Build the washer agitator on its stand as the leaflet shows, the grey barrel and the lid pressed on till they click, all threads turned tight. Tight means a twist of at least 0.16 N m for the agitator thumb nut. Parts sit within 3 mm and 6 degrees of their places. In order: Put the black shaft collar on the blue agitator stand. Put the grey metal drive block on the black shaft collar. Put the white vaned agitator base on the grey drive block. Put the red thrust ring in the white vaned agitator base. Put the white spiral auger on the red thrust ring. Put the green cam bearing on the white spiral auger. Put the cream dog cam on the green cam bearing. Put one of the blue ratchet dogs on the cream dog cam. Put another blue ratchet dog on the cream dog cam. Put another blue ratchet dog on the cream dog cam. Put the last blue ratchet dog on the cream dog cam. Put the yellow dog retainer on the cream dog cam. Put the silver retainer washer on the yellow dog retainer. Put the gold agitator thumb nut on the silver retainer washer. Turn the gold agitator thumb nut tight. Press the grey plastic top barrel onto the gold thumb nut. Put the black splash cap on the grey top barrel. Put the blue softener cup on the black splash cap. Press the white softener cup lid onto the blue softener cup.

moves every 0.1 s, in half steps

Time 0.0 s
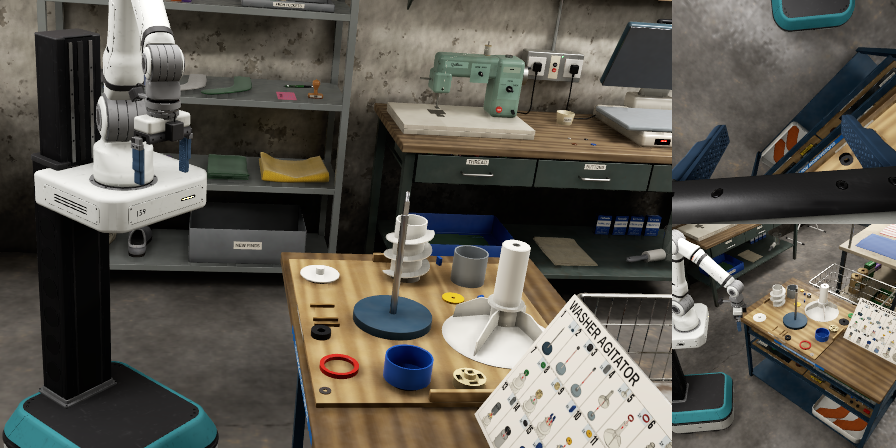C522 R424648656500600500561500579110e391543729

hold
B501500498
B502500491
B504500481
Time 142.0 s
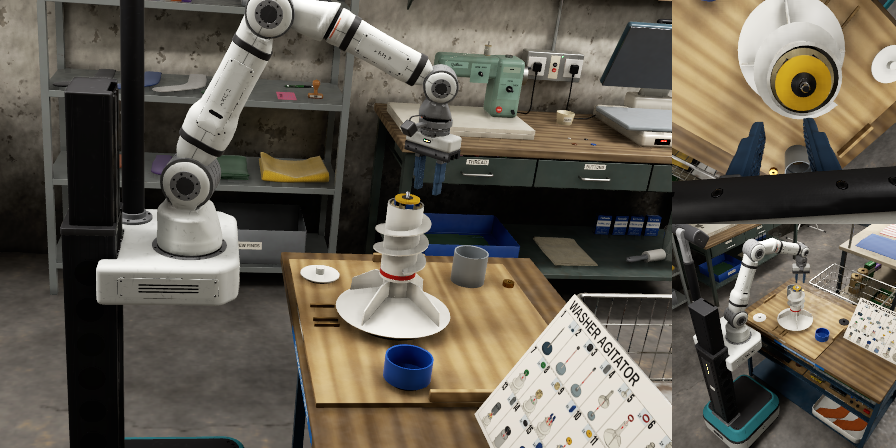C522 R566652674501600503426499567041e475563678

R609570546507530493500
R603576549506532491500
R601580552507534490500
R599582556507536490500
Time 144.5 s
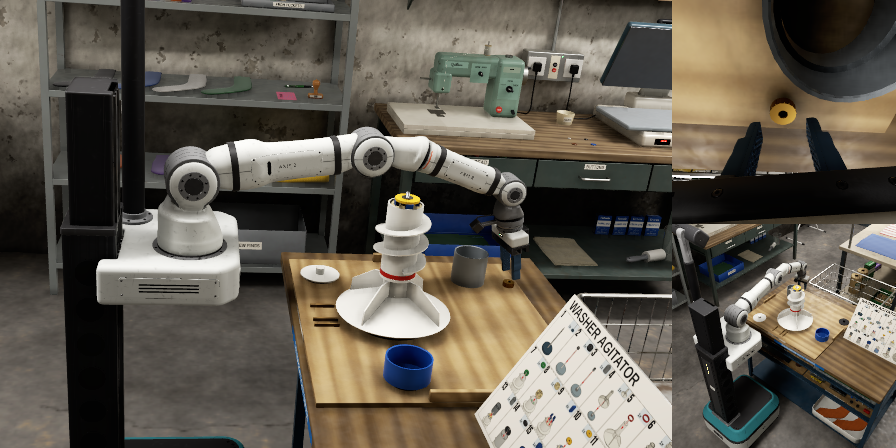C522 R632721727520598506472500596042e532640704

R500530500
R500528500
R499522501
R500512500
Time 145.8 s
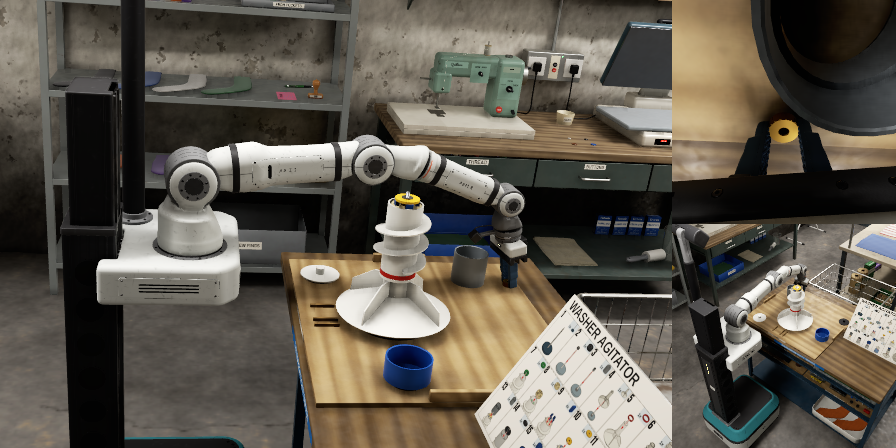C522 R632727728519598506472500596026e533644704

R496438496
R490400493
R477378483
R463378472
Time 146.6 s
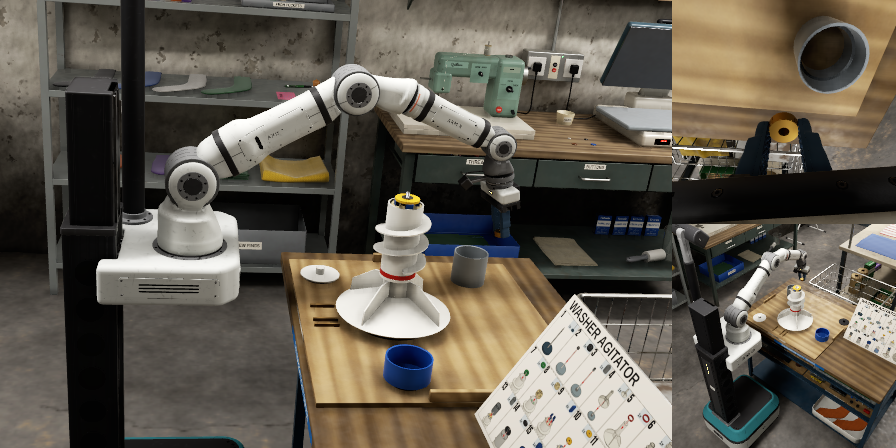C522 R617688716520598507466500594026e519601697

R421434444501438501500
R426444449500432500500
R432452455499430501500
R436458456499428501500
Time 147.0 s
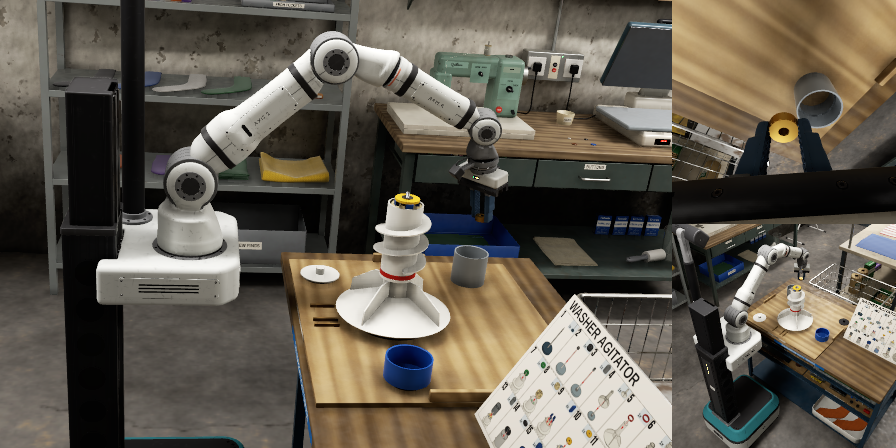C522 R601675706514598515427500569026e506584688

R440460458501428501500
R442460459501430501500
R442462459500430500500
R442462462499430501500
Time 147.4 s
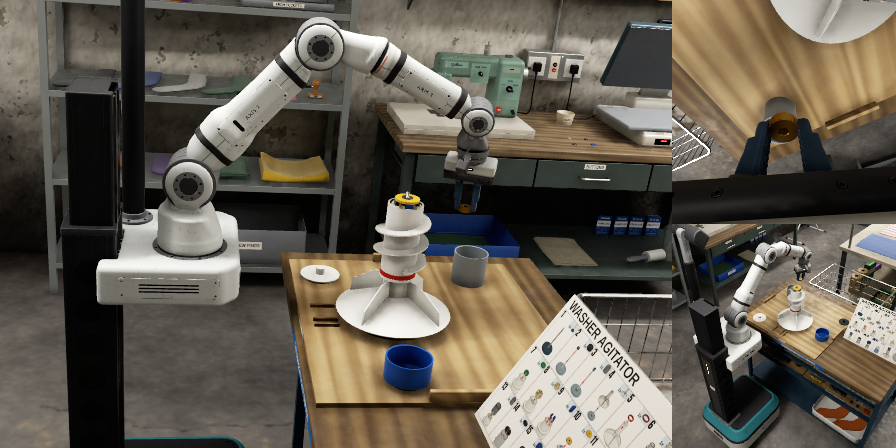C522 R589667697504598520403499524026e499577683

R443462461499430501500
R442462459500430500500
R440460458500430500500
R439458456500432500500
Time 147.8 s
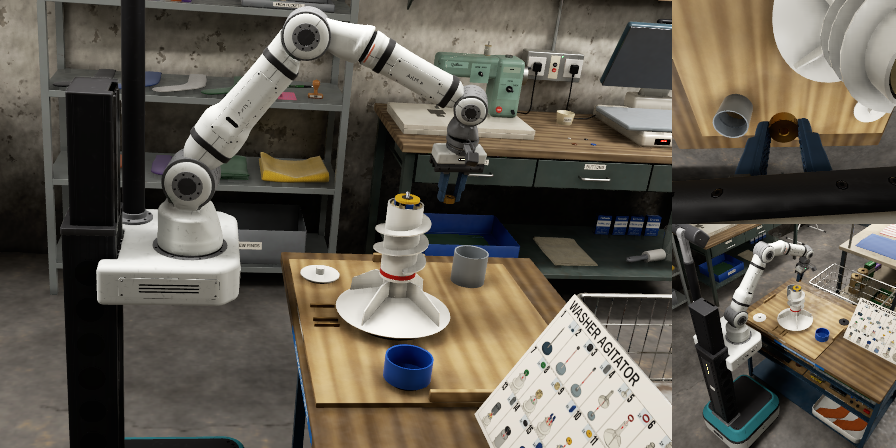C522 R576659689494598520403499474026e492572679

R439458456500432500500
R436456454500430500500
R429452447499430501500
R426452444499434501500
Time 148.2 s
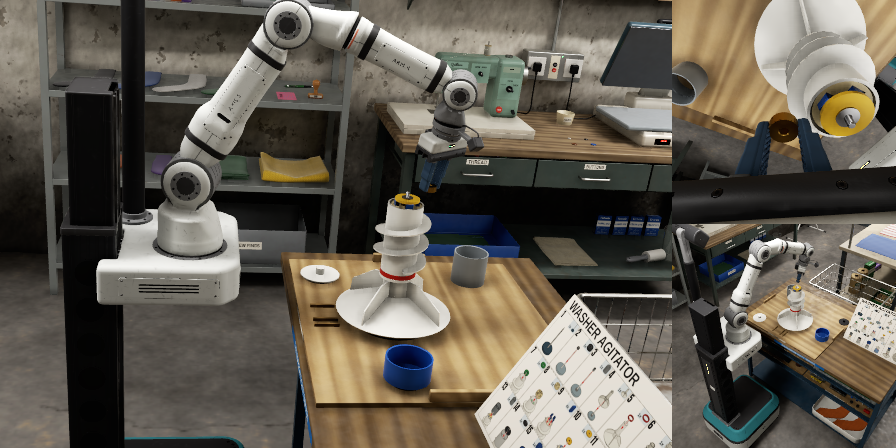C522 R563650679485598515427500431026e483567677

R435466449500448500500
R450482462500464500500
R472498478499480501500
R489506492499490501500
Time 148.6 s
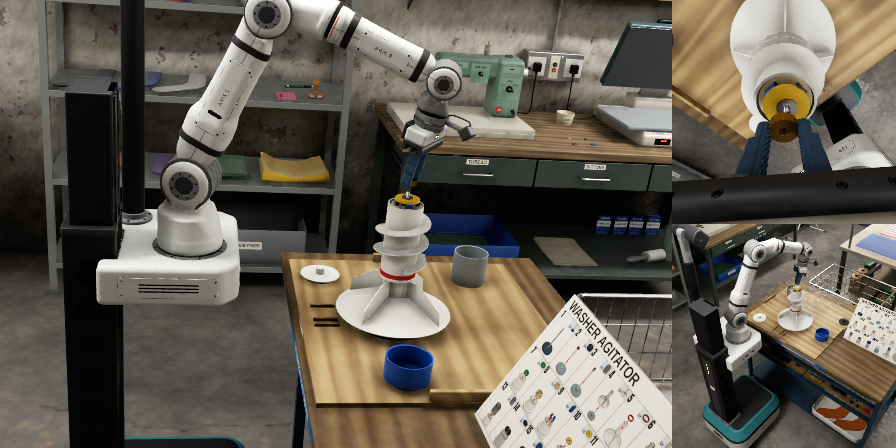C522 R552645670482598510450499414026e474563676

R497508497
R500508500500498500500
R500504500
hold
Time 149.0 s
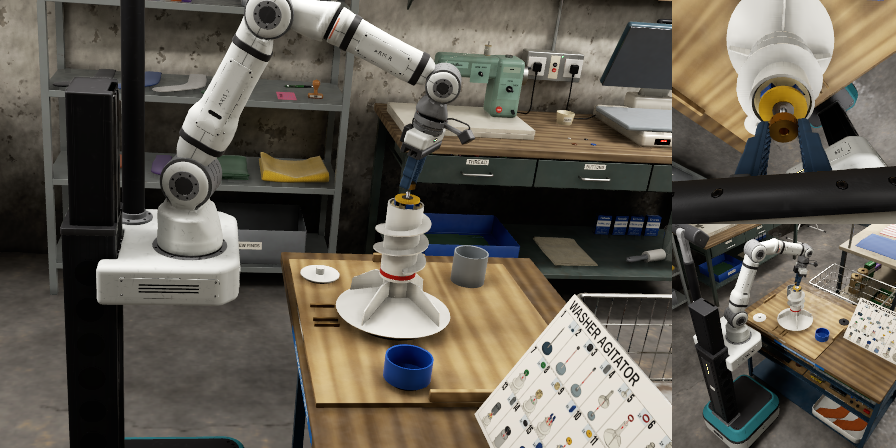C522 R552647670481598509452499412026e475563676

hold
hold
R500500500
R500502500
R500506500
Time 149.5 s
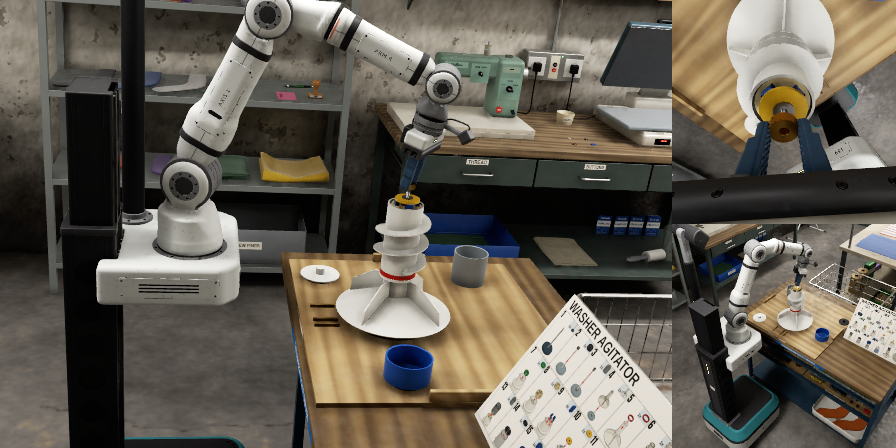C522 R552647670481598509452499413026e475563676

R500508500
R500510500
R499510501
R499510501
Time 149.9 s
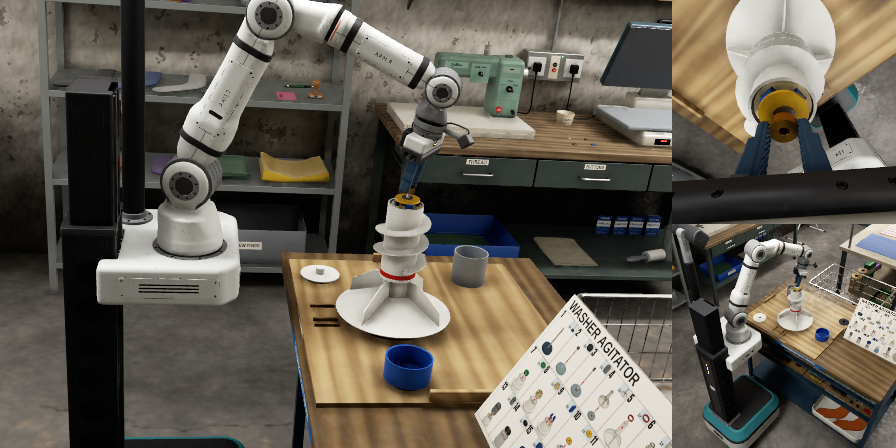C522 R552650670481598509452499413026e475563676

R500510500
R500510500
R500508500
R500506500
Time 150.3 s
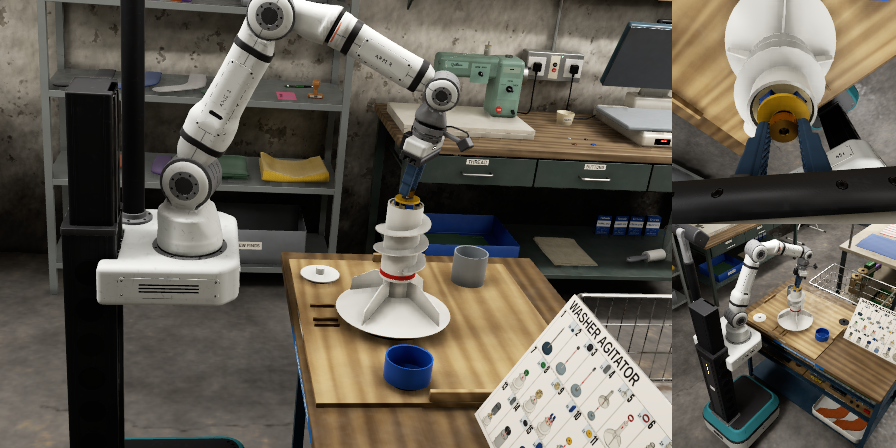C522 R552651670481598509452499412026e476563676

hold
R500500500
hold
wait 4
R500500500501500501510
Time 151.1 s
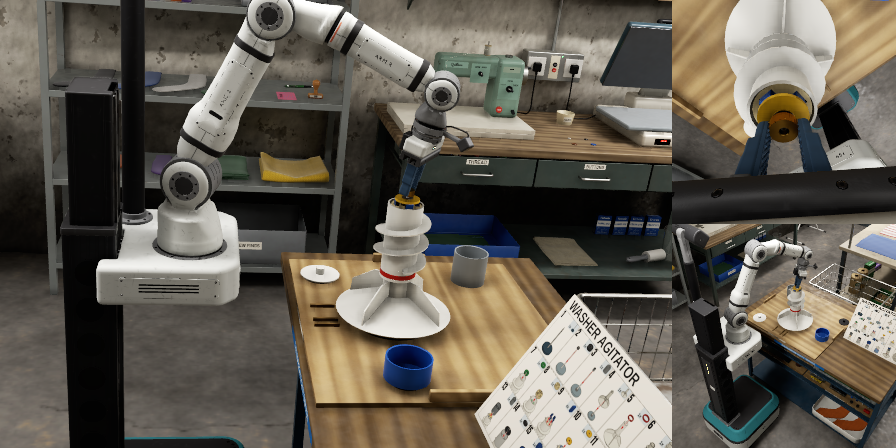C522 R552651670481598509452499413026e476563676

R500500500501500501507
hold
hold
R500500500499498496500
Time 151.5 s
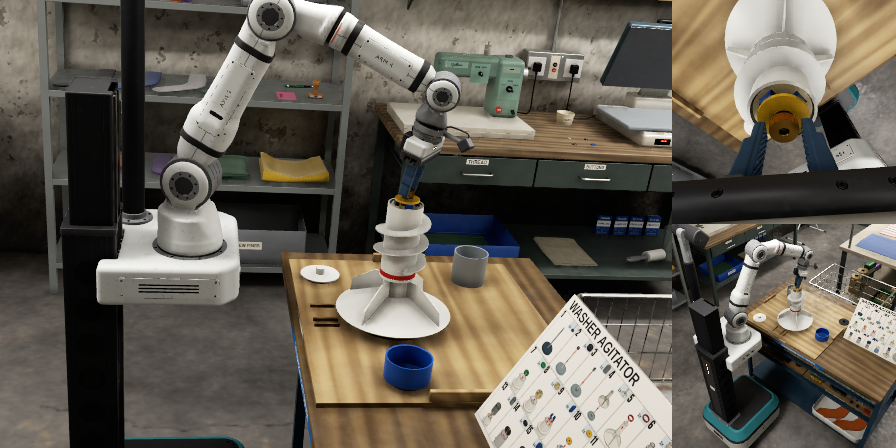C522 R552651670481598510452499412033e476564676

R501500499494496486500
R503500497489492477500
R501500499486492475500
R501502499489492477487
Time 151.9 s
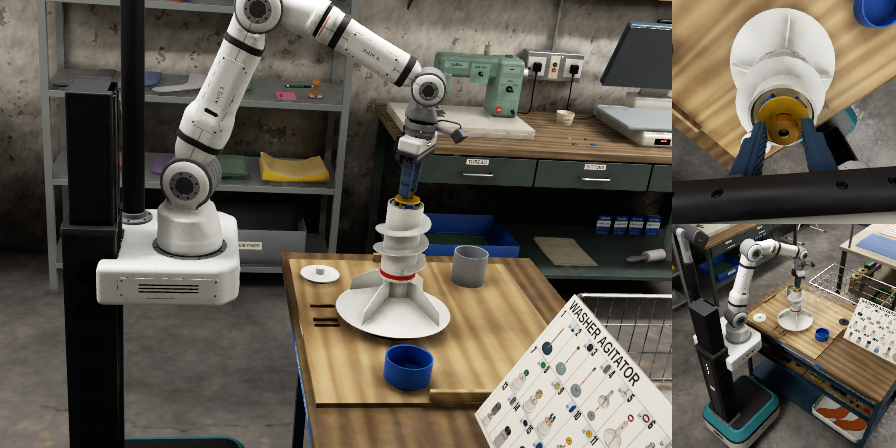C522 R552652670495600502456499410033e470561677

R500502500494496486500
R500500500497498494500
hold
hold
hold
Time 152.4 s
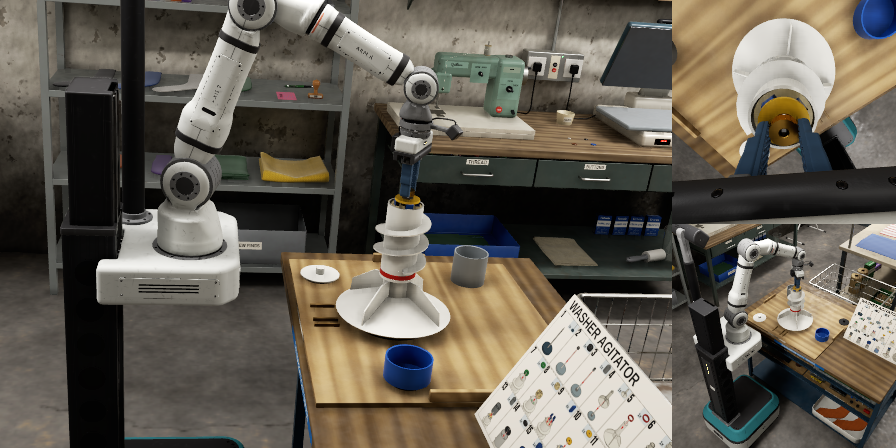C522 R552652670500600500458500409026e466560678

R500500500500500500493
R500500500500500500504
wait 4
R500500500500546500500
R500500500500594500500
R500500500500616500500
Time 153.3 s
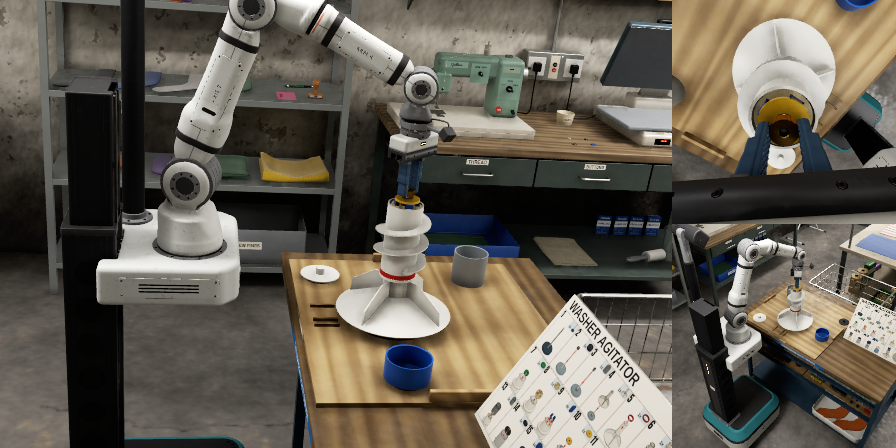C522 R552652670500600500424500435026e466560678

R501500499500610500500
R501500499500584500500
R500500500500558500500
R499500499500542500500
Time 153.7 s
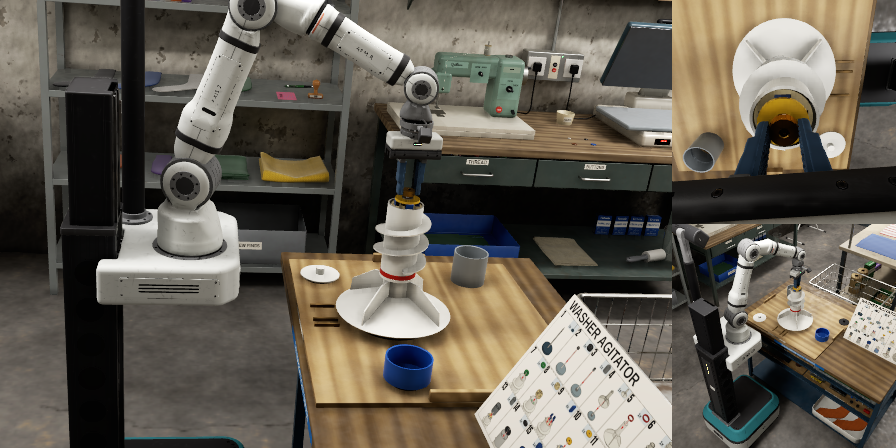C522 R552652670500600500401500485026e466560678

R499500499500538500500
R499500499500538500500
R499500499500544500500
R499500499500570500500
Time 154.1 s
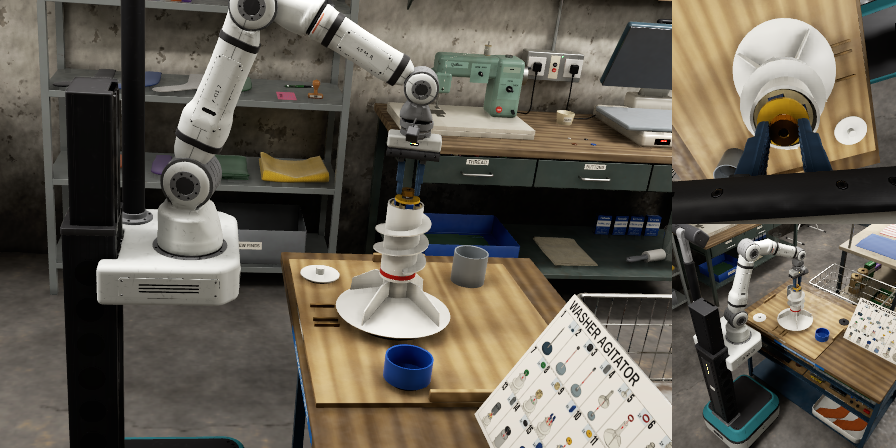C522 R552652670500600500401500516026e466560678

R499500499500598500500
R499500499500612500500
R499500499500616500500
R499500499500616500500
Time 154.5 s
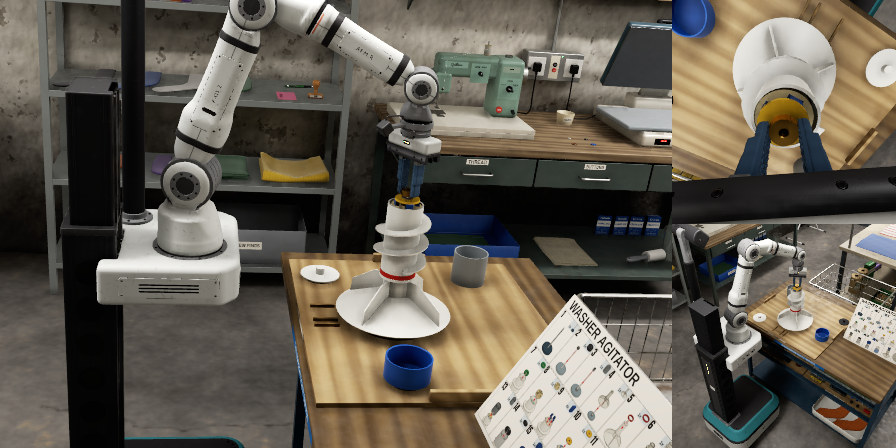C522 R553652670500600500443500582026e466560678

R499500499499612501500
R499500499499586501500
R497500500500558500500
R497500500500542500500
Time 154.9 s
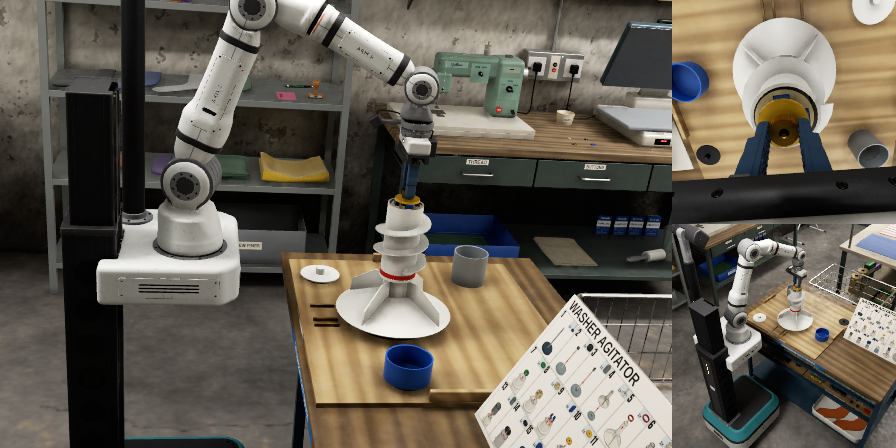C522 R553652670500600500496500600026e466560678

R497500500500538500500
R497500500500538500500
R497500500500544500500
R497500500500568500500
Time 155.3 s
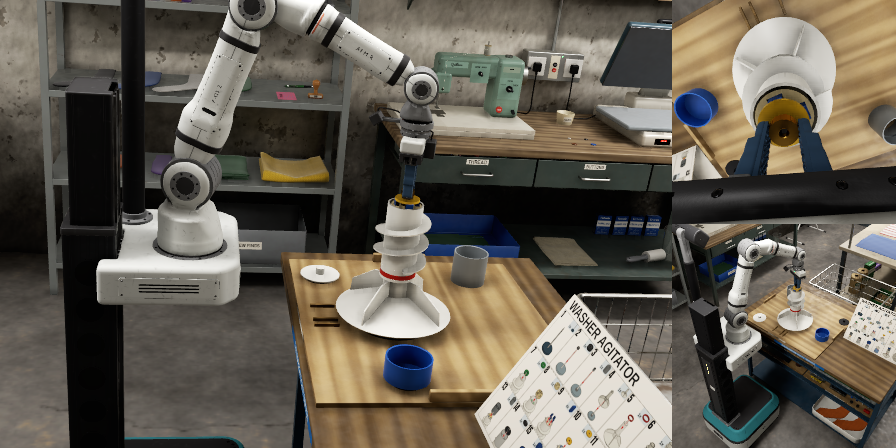C522 R553652670500600500527500596026e466560678

R497500500500596500500
R499500501500612500500
R499500501500616500500
R499500501500616500500
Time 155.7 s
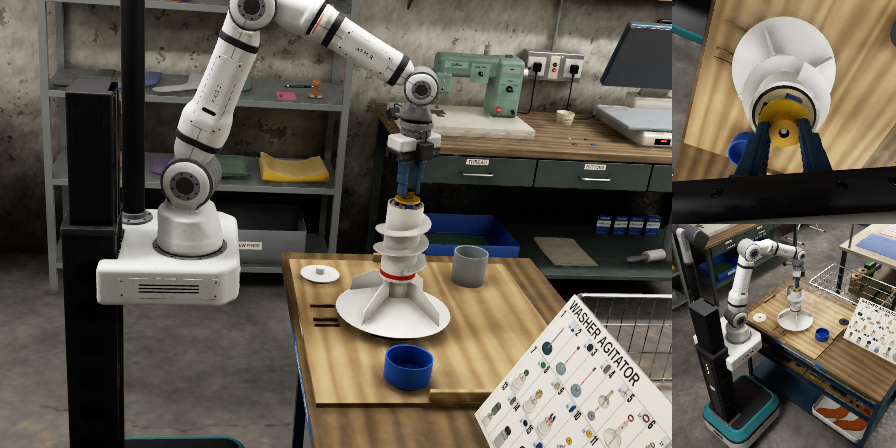C522 R552652669500600499588500548026e466560678

R499500501500616500500
R499500501500618500500
R499500501500612500500
R499500501500586500500
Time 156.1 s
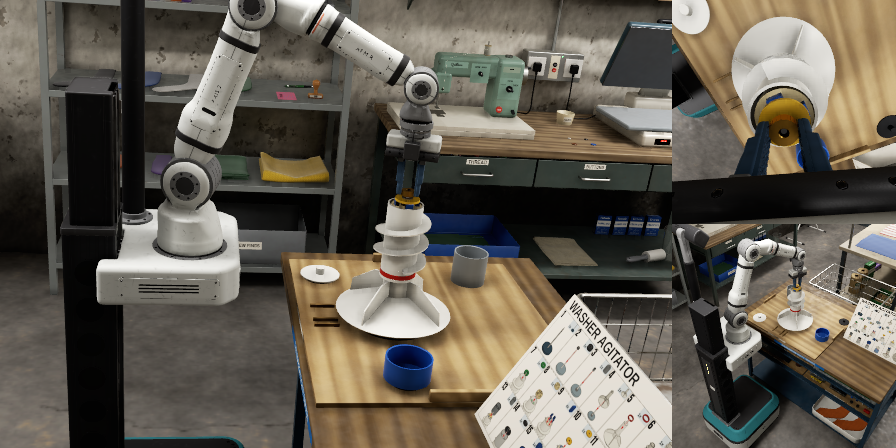C522 R552652669500600499596500470026e466560678

R499500501500558500500
R501500501500542500500
R501500501500538500500
R501500501500538500500
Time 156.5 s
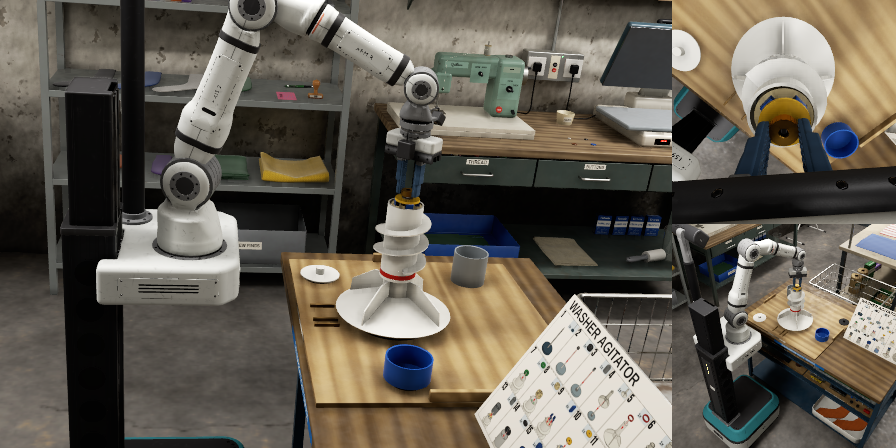C522 R552652670499600499581500442026e466560678

R501500501500542500500
R501500501500568500500
R501500501500588500500
R501500501501564499500
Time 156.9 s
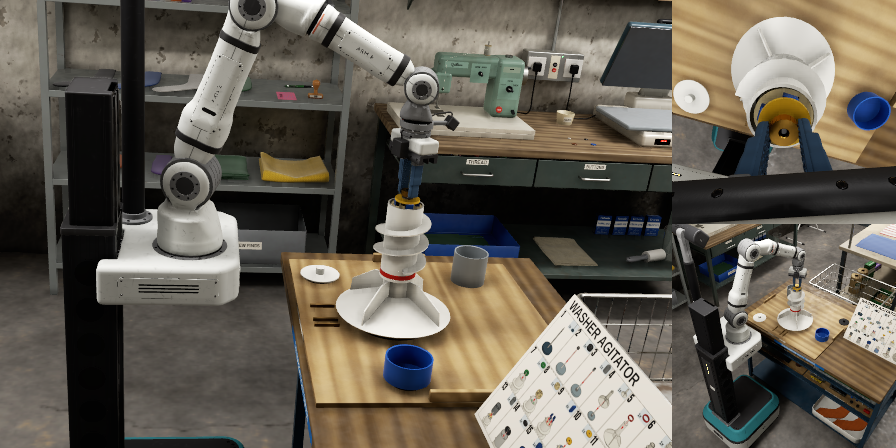C522 R552652670499600499544500410026e466560678

R501500501501526499500
hold
R500500500500500500500
R500500500500498500510
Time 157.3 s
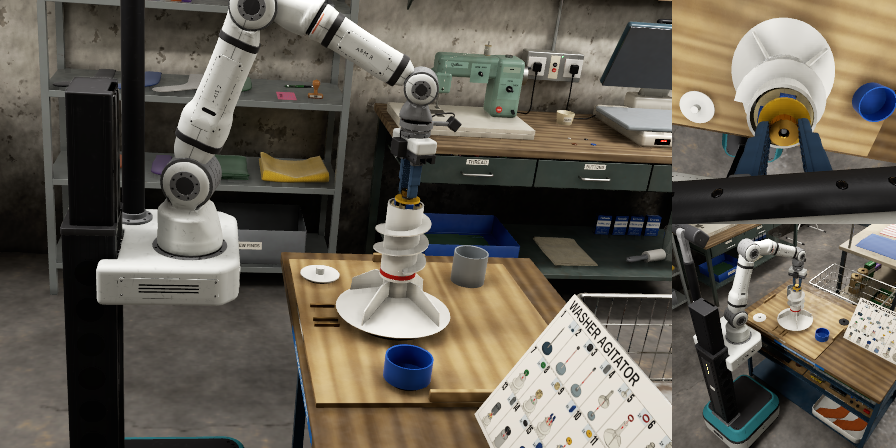C522 R552652670499600500540500408026e466560678

R501500501500500500507
R500500500500500500500
hold
R500498500500492500500
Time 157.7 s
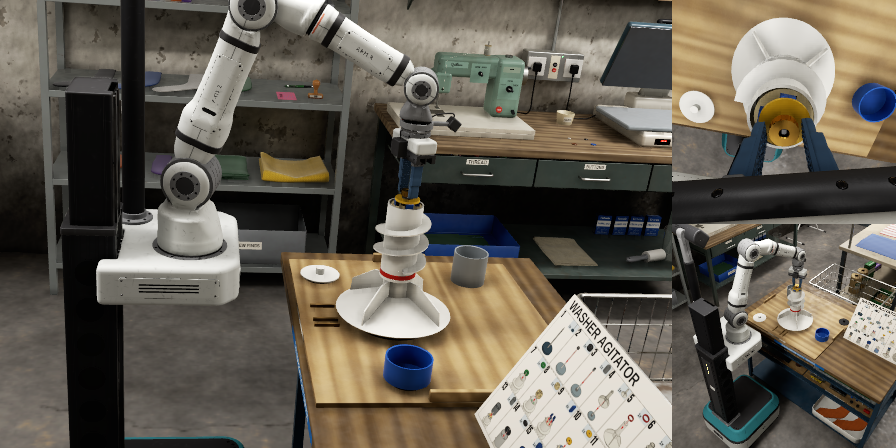C522 R552652670499600500540500409033e466560678

R500498500500454500500
R500500500500410500500
R500500500500388500500
R500500500500384500500
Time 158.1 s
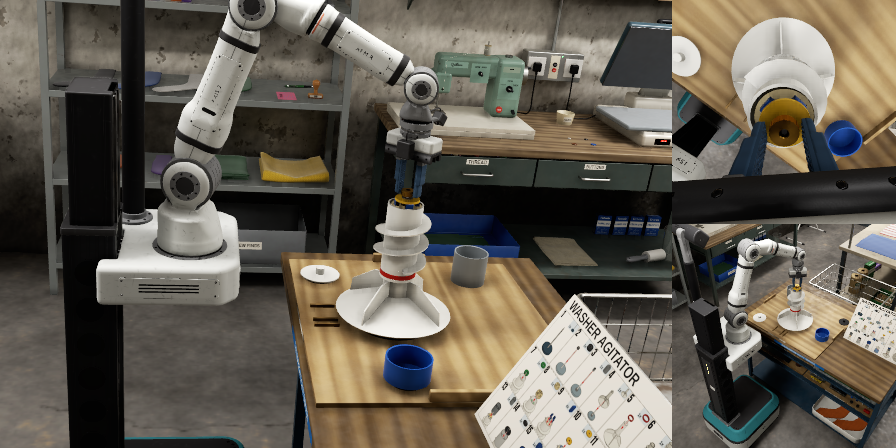C522 R552652670500600499586500450033e466560678

R500500500500384500500
R500500500501384501500
R500500500501384501500
R500500500500384500500
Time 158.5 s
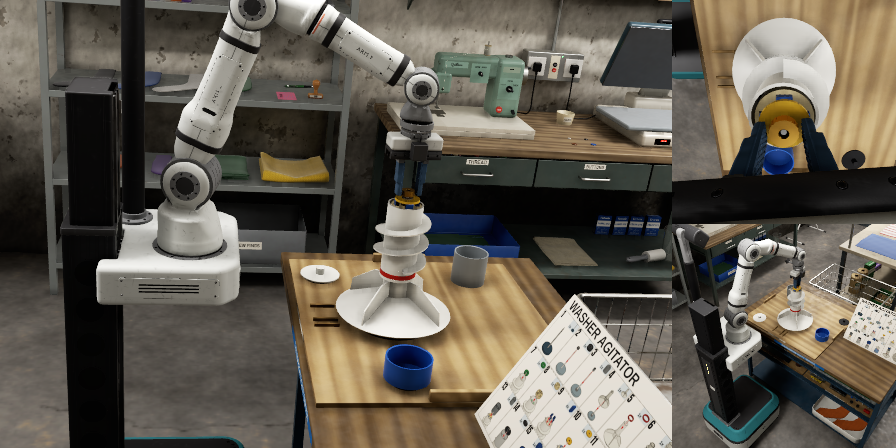C522 R552652670499600500595501530033e467560678

R500498500500384500500
R500498500500384500500
R500500500500384500500
R500500500500384500500
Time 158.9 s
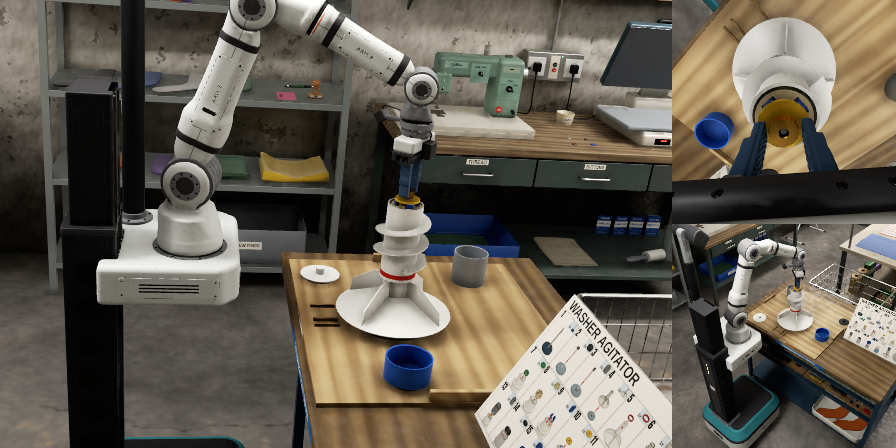C522 R552652670500600500541500591033e466560678

R500500500500382500500
R500500500500382500500
R500500500500384500500
R499498499500384500500
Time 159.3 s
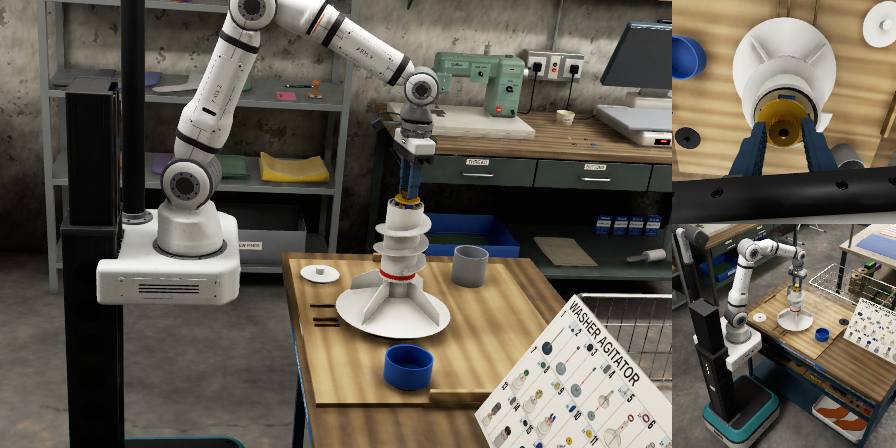C522 R552652670500600500460500592033e466560678

R499500499500384500500
R500500500500384500500
R500500500500384500500
R500500500500384500500
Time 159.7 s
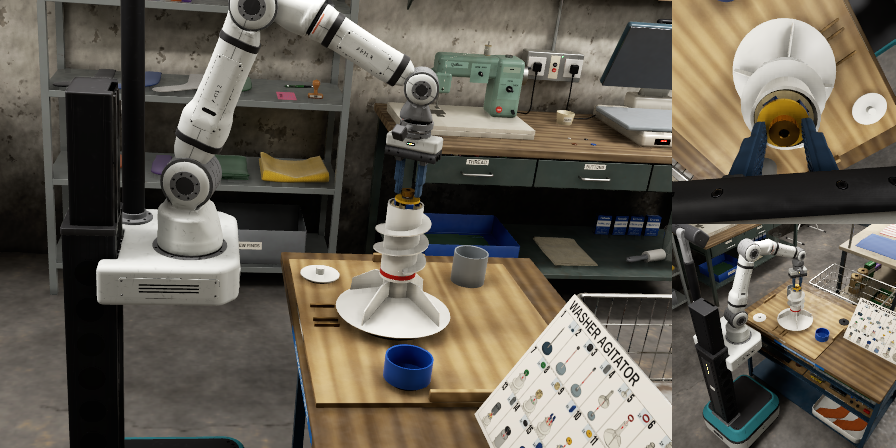C522 R552652670500600500405500531033e466560678

R500500500500384500500
R500500500500384500500
R500498500500384500500
R500498500500384500500
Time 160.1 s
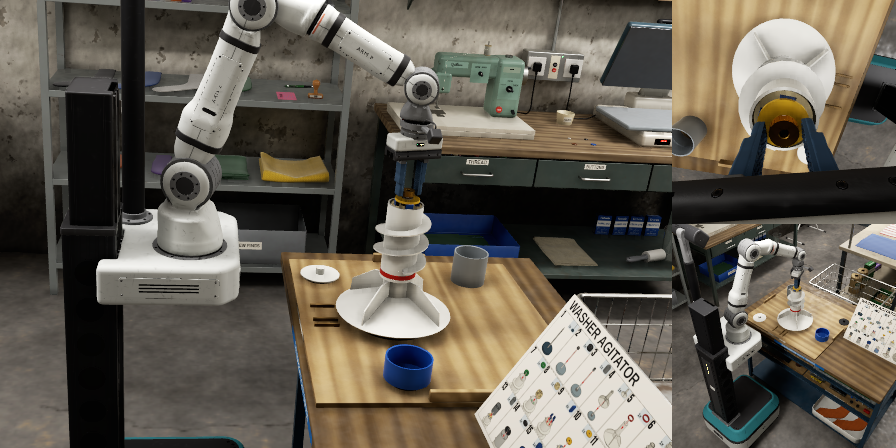C522 R552652670499600500413499451033e467560678

R500500500500382500500
R500500500500390500500
R500500500500430500500
hold
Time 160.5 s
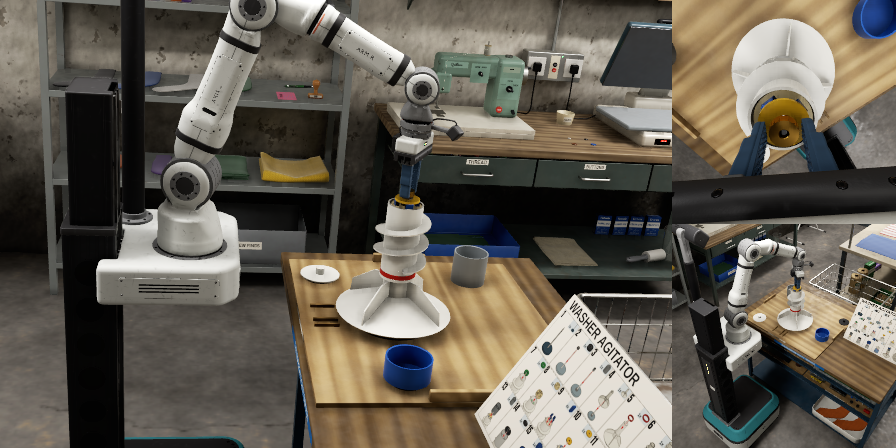C522 R552652670499600500459499409033e467560678

R500500500500496500500
R500500500500500500487
hold
hold
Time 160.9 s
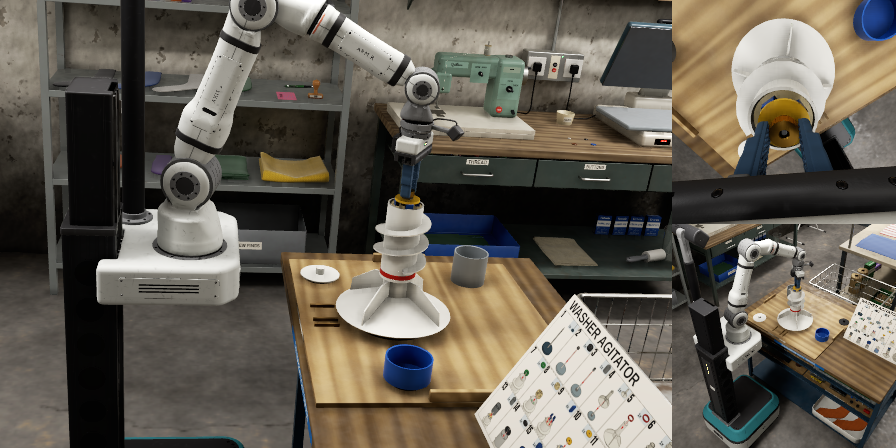C522 R552652670499600500459499409027e467560678

hold
R500498500500508500500
R500500500500546500493
R500500500500590500504
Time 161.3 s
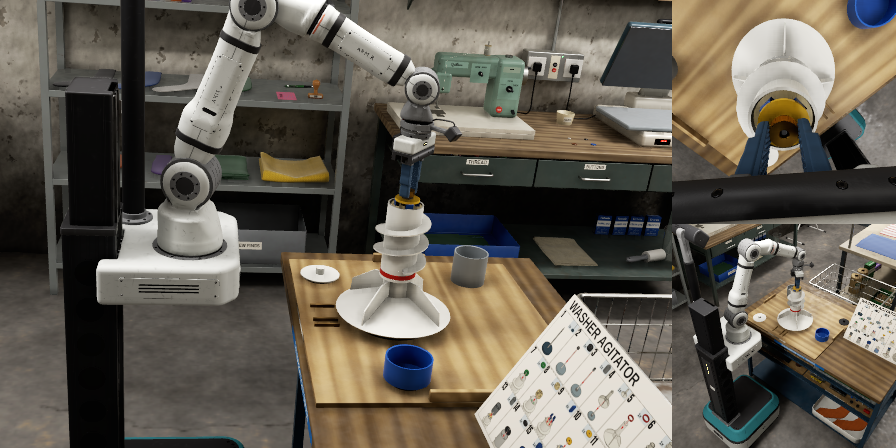C522 R552652670499600500440499420026e467560678

R500500500499612499500
R500500500499616499500
R500500500500616500500
R500500500500616500500
